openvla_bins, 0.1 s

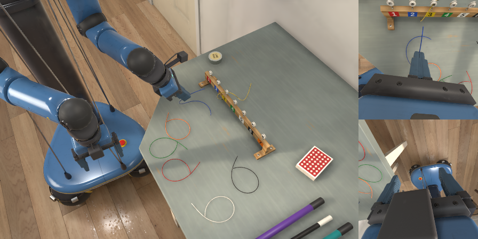R -222 113 905, 8 56 82, -91 37 -17, 94. L 19 -77 1009, 55 35 76, 28 78 -57, 0. Camera 1676, -8 -56 -82

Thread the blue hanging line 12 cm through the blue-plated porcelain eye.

128 128 128 128 128 128 255 118 120 117 130 134 141 0
